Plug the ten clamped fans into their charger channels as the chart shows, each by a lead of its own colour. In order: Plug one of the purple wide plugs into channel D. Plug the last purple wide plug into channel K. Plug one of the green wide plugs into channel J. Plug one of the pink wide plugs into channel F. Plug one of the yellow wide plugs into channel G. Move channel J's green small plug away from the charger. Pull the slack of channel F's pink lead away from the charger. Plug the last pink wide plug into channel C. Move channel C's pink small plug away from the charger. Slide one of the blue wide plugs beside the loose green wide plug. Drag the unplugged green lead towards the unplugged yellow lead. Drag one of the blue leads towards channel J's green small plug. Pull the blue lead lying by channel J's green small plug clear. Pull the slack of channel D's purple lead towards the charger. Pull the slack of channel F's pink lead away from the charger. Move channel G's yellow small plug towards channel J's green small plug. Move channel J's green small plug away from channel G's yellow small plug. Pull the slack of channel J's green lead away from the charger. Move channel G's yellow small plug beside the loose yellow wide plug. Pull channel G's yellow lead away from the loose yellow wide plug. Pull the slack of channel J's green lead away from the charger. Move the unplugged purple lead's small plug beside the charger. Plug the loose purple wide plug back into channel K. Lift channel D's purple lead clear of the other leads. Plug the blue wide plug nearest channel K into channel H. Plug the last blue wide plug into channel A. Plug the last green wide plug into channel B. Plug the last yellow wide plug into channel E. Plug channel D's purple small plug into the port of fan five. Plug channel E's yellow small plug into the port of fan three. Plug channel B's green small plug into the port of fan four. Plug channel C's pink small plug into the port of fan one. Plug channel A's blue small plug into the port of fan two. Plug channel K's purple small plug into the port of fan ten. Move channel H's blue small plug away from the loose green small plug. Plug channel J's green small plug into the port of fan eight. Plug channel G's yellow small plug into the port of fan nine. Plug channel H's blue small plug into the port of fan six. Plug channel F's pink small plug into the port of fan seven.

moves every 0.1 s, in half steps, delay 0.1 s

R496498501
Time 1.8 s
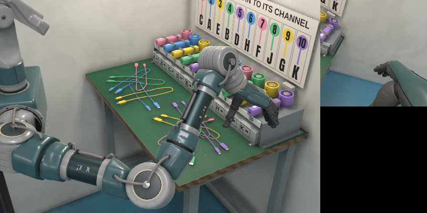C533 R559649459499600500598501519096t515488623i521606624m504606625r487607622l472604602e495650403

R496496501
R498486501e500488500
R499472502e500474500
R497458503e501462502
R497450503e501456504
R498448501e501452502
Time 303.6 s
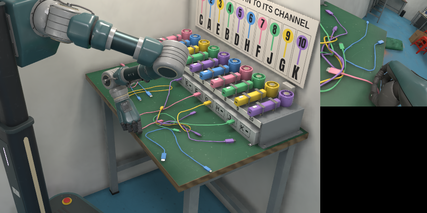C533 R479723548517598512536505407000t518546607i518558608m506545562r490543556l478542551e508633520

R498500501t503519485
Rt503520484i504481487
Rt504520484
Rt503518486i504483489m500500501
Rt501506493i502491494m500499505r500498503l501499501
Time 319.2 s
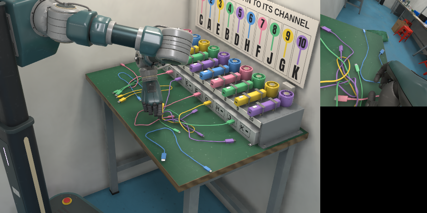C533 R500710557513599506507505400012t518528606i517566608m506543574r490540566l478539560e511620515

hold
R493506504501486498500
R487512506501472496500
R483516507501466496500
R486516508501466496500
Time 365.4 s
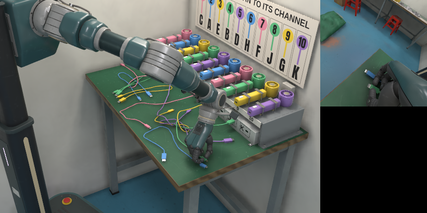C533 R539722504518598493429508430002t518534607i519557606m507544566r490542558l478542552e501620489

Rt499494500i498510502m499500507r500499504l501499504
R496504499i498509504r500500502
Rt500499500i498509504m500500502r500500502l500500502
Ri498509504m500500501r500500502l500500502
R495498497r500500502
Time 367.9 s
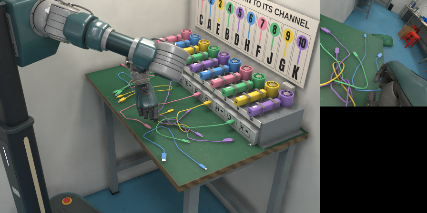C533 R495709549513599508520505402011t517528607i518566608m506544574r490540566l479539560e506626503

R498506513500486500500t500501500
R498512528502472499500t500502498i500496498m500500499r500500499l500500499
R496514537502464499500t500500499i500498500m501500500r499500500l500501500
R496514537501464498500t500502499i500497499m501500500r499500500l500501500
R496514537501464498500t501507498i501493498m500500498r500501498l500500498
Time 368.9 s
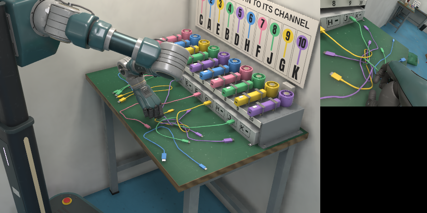C533 R496717564509598515562506422008t518530606i518563608m506543574r491540566l479539559e508631513

R504530507
R503524503
R501518502
R501514502
hold
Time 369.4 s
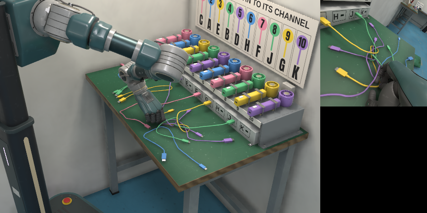C533 R497723565509598515563506423008t518530606i518563607m506543574r491540566l479539559e507634516

hold
R499506502
R499506502502500501500
Ri500501501
Rt500502500i500499501
Rt500505500i500496501
hold
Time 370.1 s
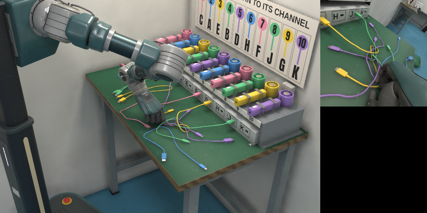C533 R497723565510598515563506423007t518531606i518563607m506543574r491540566l479539559e507634516

Ri501496500
Rt500502500i500501500
Ri500501500
Rt500502500
Ri500501501
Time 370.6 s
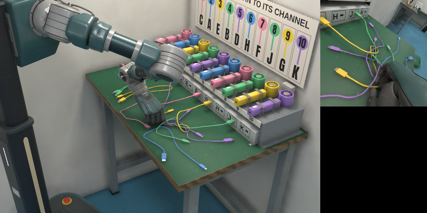C533 R497723565510598515563506423002t518536606i518562607m506544574r491540566l479539559e507634516

Rt500502500
hold
hold
Rt500501500
hold
hold
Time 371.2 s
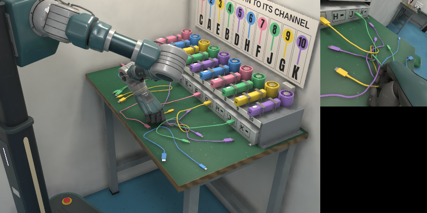C533 R497723565510598515563506423000t518538606i518563607m506544574r491540566l479539559e507634516

Rt500496500
Rt501504497i501494498m500500498r499500499l500501499
Rt502512492i503487494m500500497r500500497l501501498
Rt503518488i504482490m500500497r500500497l501501497
Rt502514492m500500497r500500497
Ri502488494m500500497r500500497l500500498
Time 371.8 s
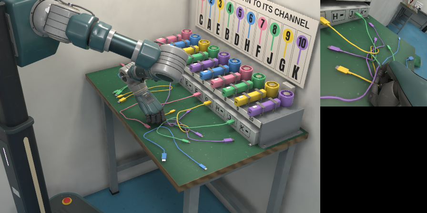C533 R497724565510598515563506423000t519545601i520556604m506544572r490540563l479540557e507634516

Ri502487494m500500497r500500497l500500498
Rt502511493m500500497r500500497l500500498
R494502502t502512493i503485493m500500497r500500497l500501498
R494498500501496502500t501513492i502485492m500500497l500501498
R490496495501490502500m500500497r500501498l500501498
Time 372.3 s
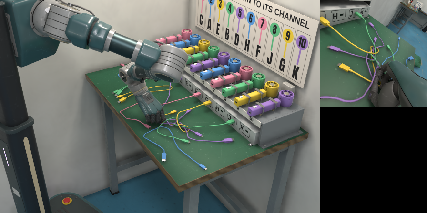C533 R497723565509598516563506423000t519546602i520556605m507544567r490540559l479540554e507634516

R485494484501486502500t502514491i503484491m500500497l500501498
R482494474500482500500t502515490m500501498
R480496468500480500500r499501499
R482498470502480499500
R484498469500482500500t502516489i503484489r499501499
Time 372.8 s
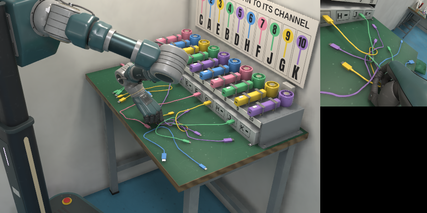C533 R494722561507598517573507432000t518545604i519555606m507544563r490541557l478542551e507632511

R484496469498482501500r500502499
R485496471498484501500
R487496471499484502500
R487496471497486503500
R487496471496486501500
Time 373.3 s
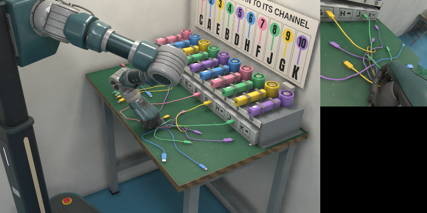C533 R491722554504599517581507442000t518546604i519555606m507545563r490543556l478542551e505629503

R490498482498490501500
hold
hold
hold
R498500499
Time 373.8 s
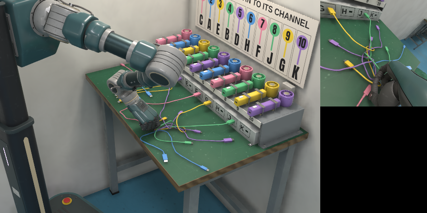C533 R490721549501599515586507449000t518546604i519555606m507545563r490543556l478542551e504627499

hold
hold
hold
hold
R497500497489496505500
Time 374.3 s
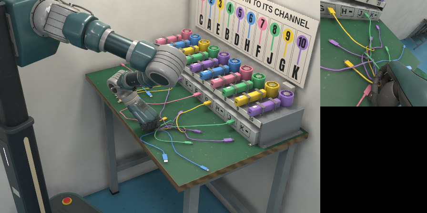C533 R490721549501599515586507449000t518546604i519555606m507545563r490543556l478542551e504627499

R498500492478492511500
R497498489480490510500
R495498485489492505500
R494500479497492503500
R494500479498492501500
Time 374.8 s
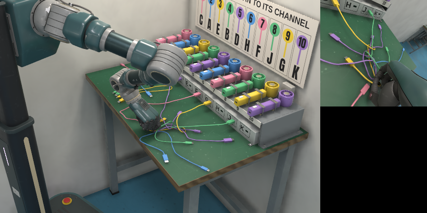C533 R489721546494600503588507454000t518546604i519555606m507545563r490543556l478542551e505626499

R492498480500492500500
R492498480500492500500
R494498479500494500500
R494500481500494500500
R494500487
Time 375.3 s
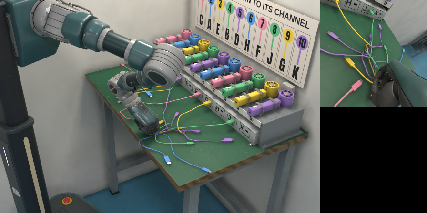C533 R488721541493600502591507460000t518546604i519555606m507545563r490543556l478542551e503624494

hold
hold
hold
hold
R499492498503502497500e504486499
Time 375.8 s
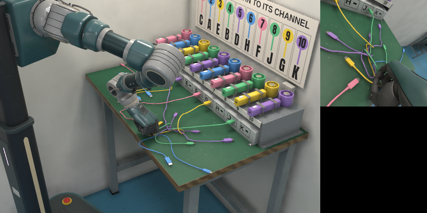C533 R488721539493600502592507461000t518546604i519555606m507545563r490543556l478542551e503624493

R501484498509504495500e504476499
R500478500511504495500e510464505
R503476495509506495500e512458511
R506474494507508496500e503464497
R508474493508510498500e487476471
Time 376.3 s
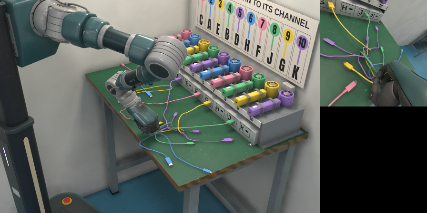C533 R489718539496600509591507459000t518546604i519555606m507545563r490543556l478542551e505617495

R507474488506510498500
R510474484503510497500
R510472484503510497500
R509474487503510497500
R503484491503506497500
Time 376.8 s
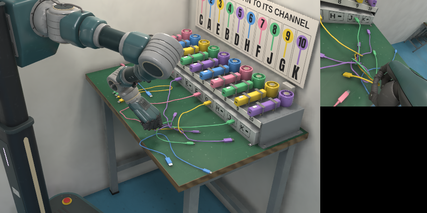C533 R492711536499599514587507452000t518546604i519555606m507545563r490543556l478542551e500613485

hold
R498498501
hold
hold
hold
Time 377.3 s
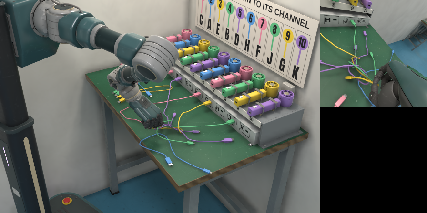C533 R493709535501599515586507450000t518546604i519555606m507545563r490543556l478542551e497612481

hold
hold
R496502501
hold
hold
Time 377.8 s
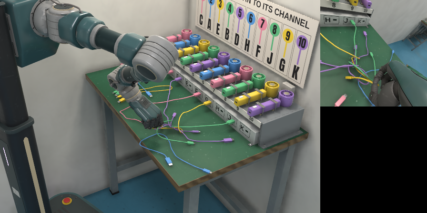C533 R493709535501599515586507450000t518546604i519555606m507545563r490543556l478542551e497612481

hold
hold
R499498502
R499498504 B499499500
R498500509 B497498500
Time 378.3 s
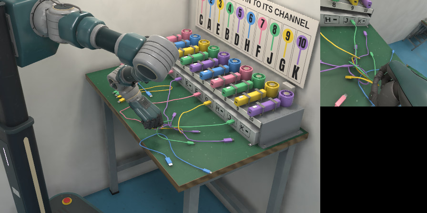C533 R493709535501599515586507449000t518546604i519555606m507545563r490543556l478542551e497612481

R499500511 B495498500
R500500513 B494497500
R501498516 B492496500
R502498520 B491495500
R503500522 B490495500
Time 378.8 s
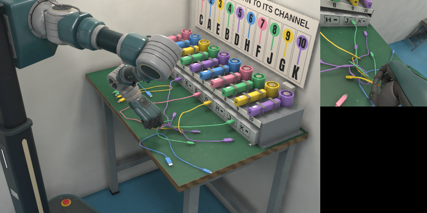C533 R492709536501599515586507449000t518546604i519555606m507545563r490543556l478542551e499613482

R503500524 B489494499
R502500529 B487493500
R503498530 B486493500
R503498530e520494538 B486493500
R504498532e519494540 B486492500
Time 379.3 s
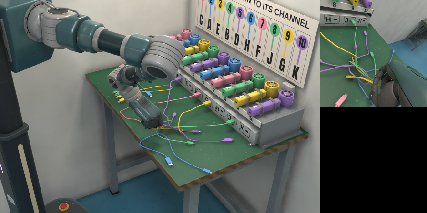C533 R492709535501599515586507449000t518546604i519555606m507545563r490543556l478542551e502613484

R504500534e515498537 B485492500
R505500532 B485492500
R504498532 B484492499
R504498534 B485492500
R504500534 B485492500
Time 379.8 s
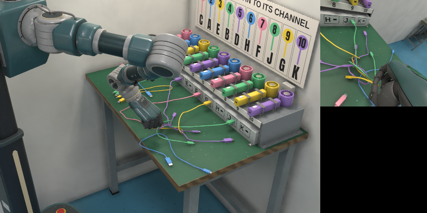C533 R492709535501599515586507449000t518546604i519555606m507545563r490543556l478542551e505613485

R504500532 B486492500
R505498532 B486492500
R504498528 B486493500
R504498526 B487494500
R501498525 B489494500
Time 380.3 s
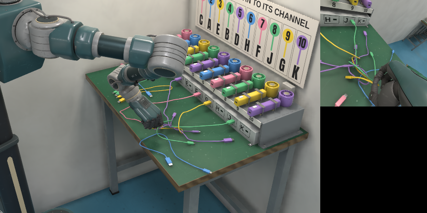C533 R493709535501599515586507449000t518546604i519555606m507545563r490543556l478542551e505613485

R500498521 B490495500
R501500518 B491495500
R501500516 B492496500
R500498513 B494497500
R498500509 B496498500
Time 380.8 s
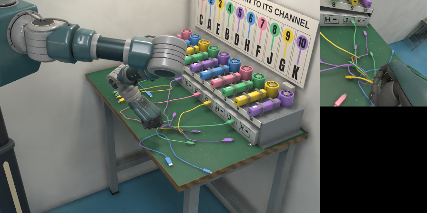C533 R492709535501599515586507449000t518546604i519555606m507545563r490543556l478542551e505613485

R498498507 B497498500
hold
hold
hold
hold
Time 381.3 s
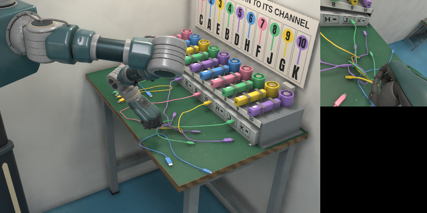C533 R492709535501599515586507449000t518546604i519555606m507545563r490543556l478542551e505613485

R499490498503500497500
R501480498509502495500e494502466
R501476496511502495500e491504457
R501478496510502493500e492506459
R499486496e495502476
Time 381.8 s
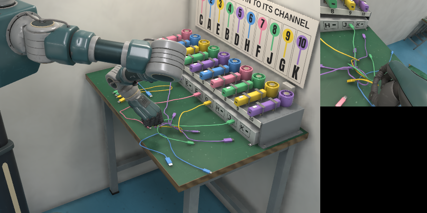C533 R493705535504598520586507449000t518546604i519555606m507545563r490543556l478542551e504614480

hold
hold
R498498501
hold
hold
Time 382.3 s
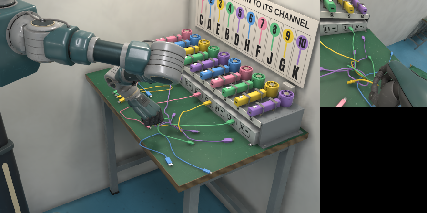C533 R493704535506597522586507449000t518546604i519555606m507545563r490543556l478542551e503614478

R498498499
hold
R498498499
hold
hold
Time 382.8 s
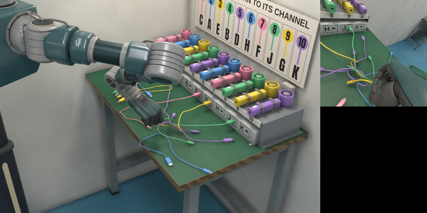C533 R493704535506597522586507449000t518546604i519555606m507545563r490543556l478542551e503614477

hold
R502494499504500499500
R508488498505500496500e493500471
R511486495505502496500e491502469
R510490491e490504466
R509494487502506499500
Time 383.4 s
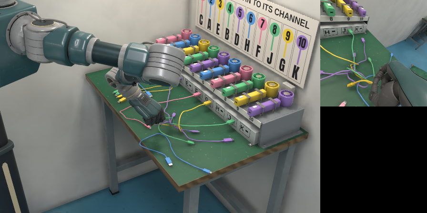C533 R495703534507597524586507449000t518546604i519555606m507545563r490543556l478542551e502614473

R509498483502508499500
R509498483502508499500
R509498483500506500500
R505498488
R501498496499502498500
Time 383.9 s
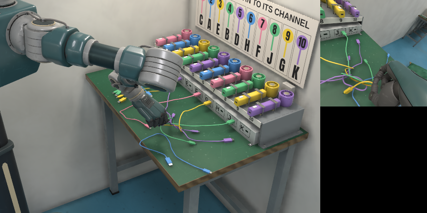C533 R498702530509596525583507444000t518546604i519555606m507545563r490543556l478542551e500614467

hold
hold
R496500499
hold
hold
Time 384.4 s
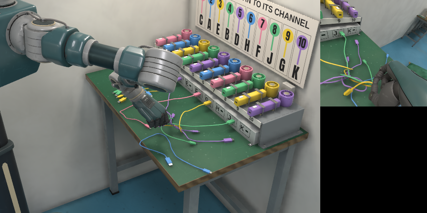C533 R499702530510596525582507443000t518546604i519555606m507545563r490543556l478542551e500614467

hold
hold
hold
R498498501500502500500
R498498501500512500500
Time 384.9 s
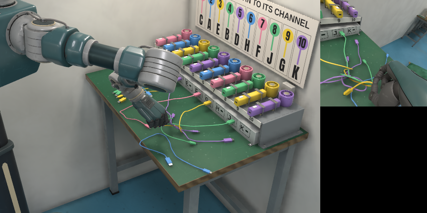C533 R499702529509596525582507443000t518546604i519555606m507545563r490543556l478542551e500614467

R496498501502524499500
R496500501501532498500
R496500501501532498500
R496500499501532498500
R498498499502532499500
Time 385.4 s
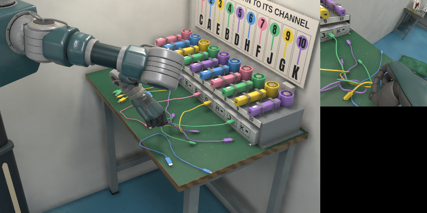C533 R499702530515596523569507428000t518546604i519555606m507545563r490543556l478542551e502616473

R496498499502532499500
R496498501501530498500
R496500501499520498500e505500517
hold
R498498499
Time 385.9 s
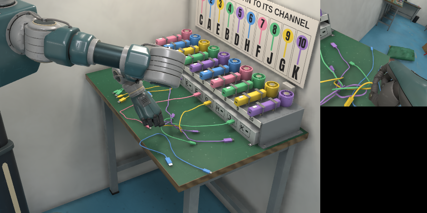C533 R499702530522596520549507413000t518545604i519555606m507545563r490543556l478542551e503617478

hold
hold
hold
hold
hold
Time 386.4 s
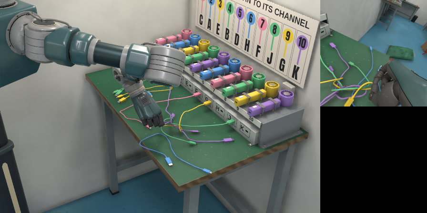C533 R499702529522596520549507413000t518545604i519555606m507545563r490543556l478542551e503617478

hold
hold
hold
hold
hold
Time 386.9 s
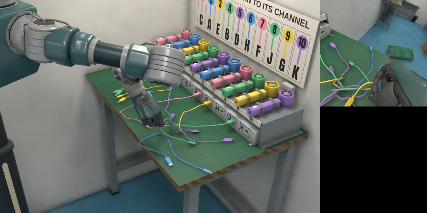C533 R499702529522596520549507413000t518545604i519555606m507545563r490543556l478542551e503617478

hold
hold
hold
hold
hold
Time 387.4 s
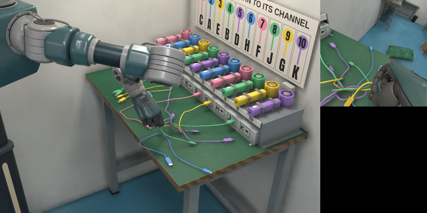C533 R499702529522596520549507413000t518545604i519555606m507545563r490543556l478542551e503617478

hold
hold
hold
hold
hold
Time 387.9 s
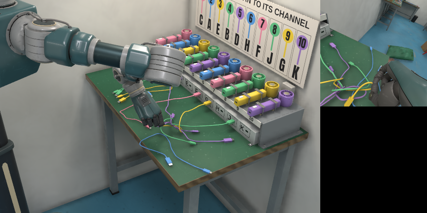C533 R499702529522596520549507413000t518545604i519555606m507545563r490543556l478542551e503617478

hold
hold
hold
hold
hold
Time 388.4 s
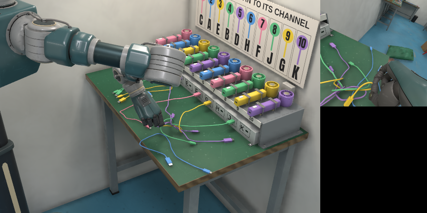C533 R499702529522596520549507413000t518545604i519555606m507545563r490543556l478542551e503617478

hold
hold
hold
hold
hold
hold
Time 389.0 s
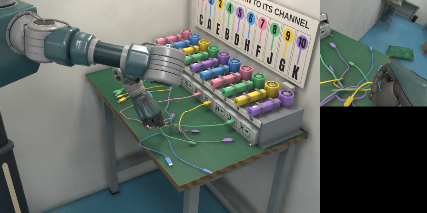C533 R499702529522596520549507413000t518545604i519555606m507545563r490543556l478542551e503617478

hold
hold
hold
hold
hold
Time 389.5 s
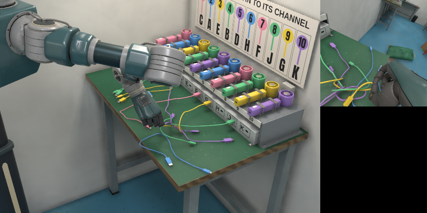C533 R499702529522596520549507413000t518545604i519555606m507545563r490543556l478542551e503617478

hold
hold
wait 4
R498500501501512498500
R498504499503526495500
R499504498503532495500
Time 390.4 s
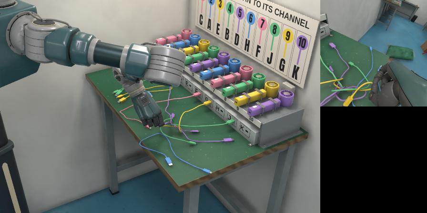C533 R499702529523595519547507412000t518545605i519554606m507545563r490543556l478542551e503617479

R499504498501532496500
R499504498501532496500
R498504501501532496500
R499504498501532496500
R499504498501530496500
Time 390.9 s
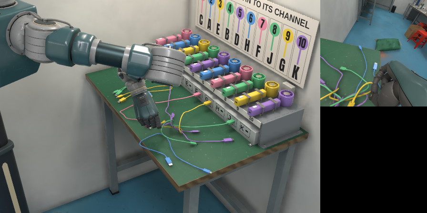C533 R500703529532594513520506402000t518545605i519554606m507545563r490543556l478542551e504620483

R499504498501530496500
R500504500501530496500
R498502501501520496500
hold
hold
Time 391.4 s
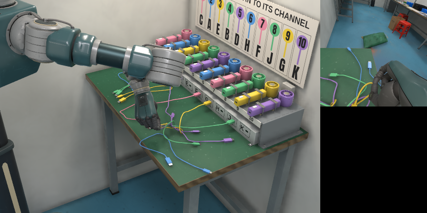C533 R500705528537593505496507400000t518545605i519554606m507545563r490543556l478542551e504622486

R498498499
hold
hold
hold
hold
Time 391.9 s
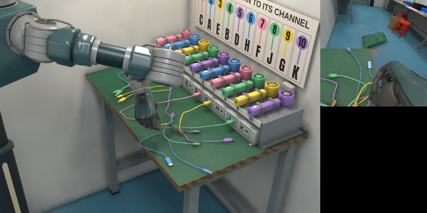C533 R500705528538593505495507400000t518545605i519554606m507545563r490543556l478542551e504622486

hold
hold
hold
hold
hold
